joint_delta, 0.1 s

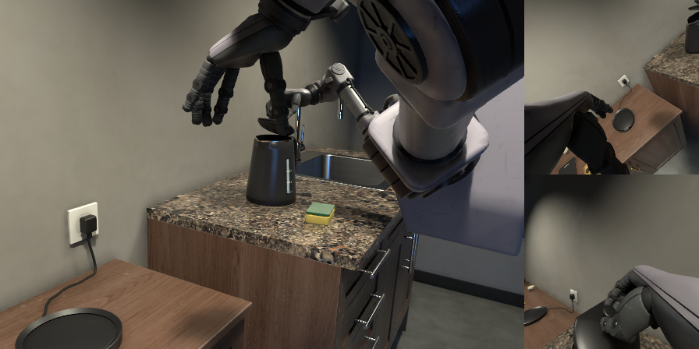R joints 54 42 77 94 -89 -1, 611 -373 260, 0 72 -69, 87 34 36, 16, tips 15 29 124, 22 60 125, 5 60 125, -11 40 60, -27 38 55. L joints 45 118 136 -64 76 -139, 251 286 334, 0 0 -100, -100 0 0, 96, tips 15 12 123, 26 -105 124, 5 -106 125, -16 -106 122, -40 -102 103. Torso joints 725. Base. Camera -101 775 408, 53 -81 -24, -83 -56 5

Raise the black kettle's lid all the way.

R508522435581520487485t502515495i499493498m500493497r500500498l500500499 L499501500500499500500 B500500500
